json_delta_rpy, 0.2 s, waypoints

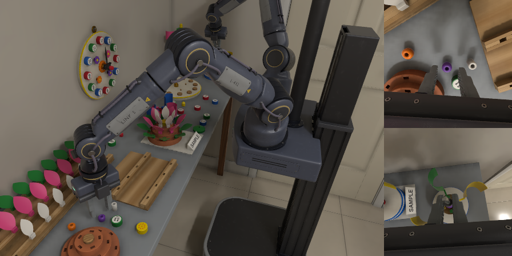R 407 -576 193, -2 -55 -84, -100 3 0, 14. L 446 565 42, 0 0 -100, -53 -85 0, 36. Base. Camera 52 1056 680, 24 -81 -53, -95 -31 4

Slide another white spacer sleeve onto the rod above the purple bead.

{"right": {"position": {"x": 0.2, "y": 0.7, "z": -23.5}, "grip": 0.00}, "left": {"position": {"x": -0.1, "y": -0.1, "z": 0.0}}, "base": {"forward": -0.1, "left": 0.1, "turn_left": 0.0}}
